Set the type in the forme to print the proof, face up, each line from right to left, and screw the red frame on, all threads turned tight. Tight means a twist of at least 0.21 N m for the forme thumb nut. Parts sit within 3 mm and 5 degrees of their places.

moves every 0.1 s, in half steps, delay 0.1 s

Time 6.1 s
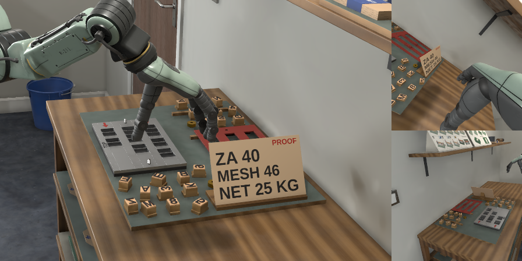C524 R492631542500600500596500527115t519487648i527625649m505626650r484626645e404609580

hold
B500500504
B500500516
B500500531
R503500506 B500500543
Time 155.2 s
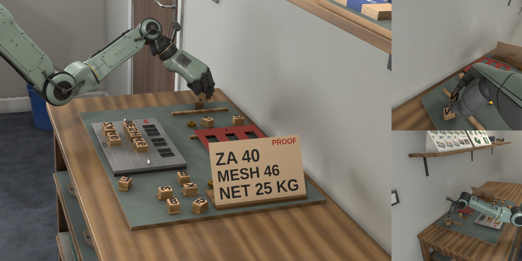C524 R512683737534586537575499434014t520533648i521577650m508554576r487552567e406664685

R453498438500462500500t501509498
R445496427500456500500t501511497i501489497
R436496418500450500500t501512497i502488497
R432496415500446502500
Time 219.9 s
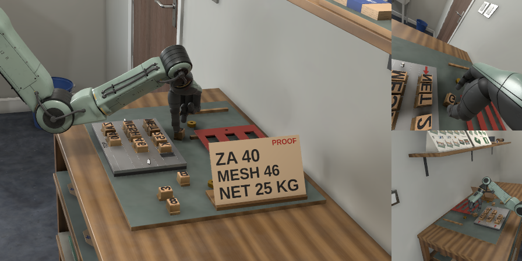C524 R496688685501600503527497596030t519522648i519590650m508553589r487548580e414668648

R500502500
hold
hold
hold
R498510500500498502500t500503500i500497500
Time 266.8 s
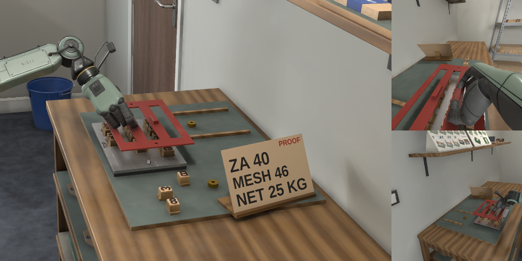C524 R462681662557580517529500404020t522528629i523582631m508554576r486552568e344647637

R492506501
R496502501
hold
hold
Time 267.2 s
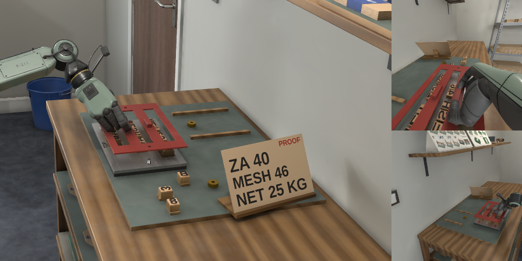C524 R459683662557580517529500404020t522528629i523582631m508554576r486552568e342647635

hold
R500506500
R500516500
R500518498502500498500
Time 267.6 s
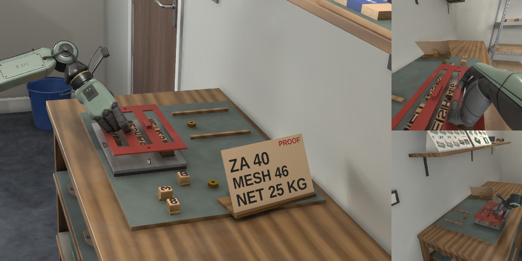C524 R459685662557580517529500404020t522528629i523582631m508554576r486552568e342647635

R500514498
R500510500
R500506500
R498502500
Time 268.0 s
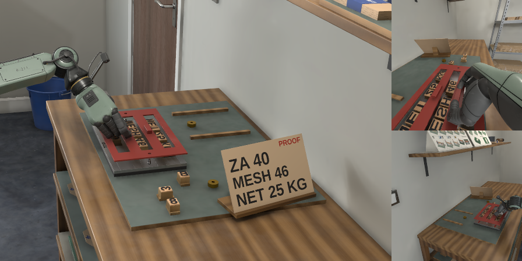C524 R460688662558580517529500404020t522528629i523582631m508554576r486552568e341646635

R498500500
hold
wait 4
R498500498500500498500
R498502498
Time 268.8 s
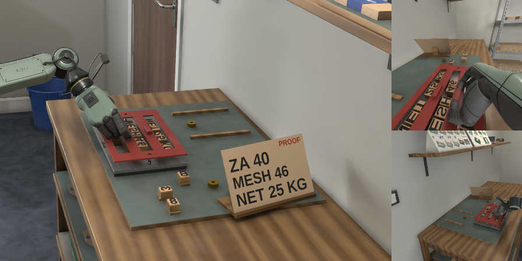C524 R460689662558580517529500404020t522528629i523582631m508554576r486552568e341646635

R498504498
R500504500
R500506500500502500500
R500508500498502502500
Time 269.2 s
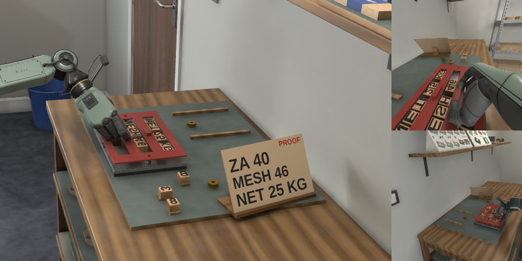C524 R459690662558580517529500404020t522528629i523582631m508554576r486552568e341646635

R500508500496500513500
R500506500493498521500
R500504502494500515500
R500504502499500506500
